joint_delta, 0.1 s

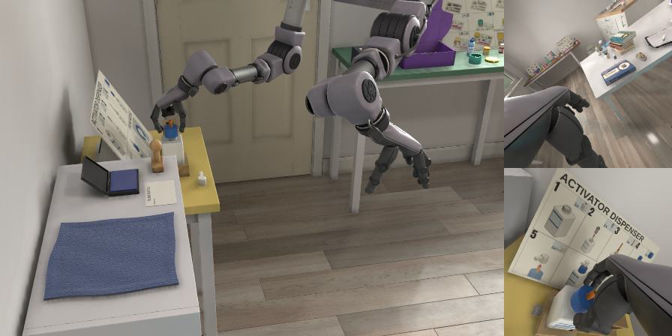R joints 7 6 90 -25 -76 57, 489 -391 891, -1 0 -100, 57 -82 0, 50, tips 15 14 124, 23 79 125, 5 79 126, -12 41 62, -27 39 56. L joints 66 7 20 -22 -113 137, 589 424 1050, 2 0 -100, 84 -55 2, 96, tips 15 12 123, 26 -105 124, 5 -106 125, -16 -106 122, -40 -102 103. Torso joints 643. Base. Camera 1532 889 1649, -65 -59 -48, -67 74 -1

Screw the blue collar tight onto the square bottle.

R446574575701600238501t500499500i500500500m500500500r500499504l500500502 L500500500500500501500 B500500500
